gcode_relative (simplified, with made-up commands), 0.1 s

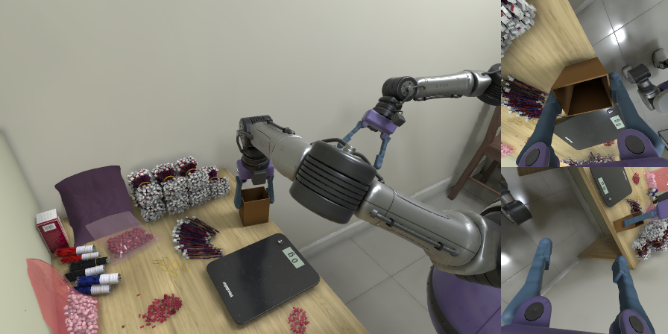R 441 147 151, -15 65 -74, 73 58 36, 100. L 500 451 71, 0 0 -100, -28 -96 0, 74. Camera -54 796 649, 70 -41 -59, -50 -87 2

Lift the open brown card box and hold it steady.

T1 G91 G1 X0.4 Y2.9 Z-3.2 A1.3 B0.4 C-1.5 S100.0
T2 G91 G1 X0.0 Y0.0 Z5.0 A0.0 B0.0 C0.0 S72.0
